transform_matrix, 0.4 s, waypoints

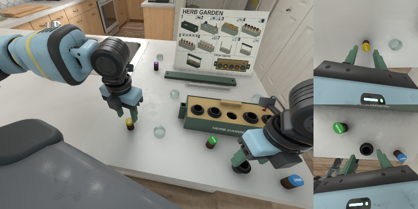R 394 -125 989, 0 1 -100, 52 -85 -1, 62. L 381 245 987, 1 -1 -100, 2 -100 1, 46. Base. Head 26 47. Camera 171 34 1344, 61 30 -73, 43 -90 0
right matrix: 0.854 0.520 0.004 0.394 0.520 -0.854 0.013 -0.125 0.010 -0.009 -1.000 0.989; gripper: 0.062
left matrix: 1.000 0.021 0.006 0.381 0.021 -1.000 -0.007 0.245 0.006 0.007 -1.000 0.987; gripper: 0.046
base: 0.000 0.000 0.000
head: 0.449 0.820

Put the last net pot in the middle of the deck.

right matrix: 0.854 0.520 0.000 0.398 0.520 -0.854 0.020 -0.128 0.011 -0.017 -1.000 0.961
left matrix: 1.000 0.021 0.006 0.381 0.021 -1.000 -0.006 0.245 0.006 0.006 -1.000 0.988
head: 0.446 0.819
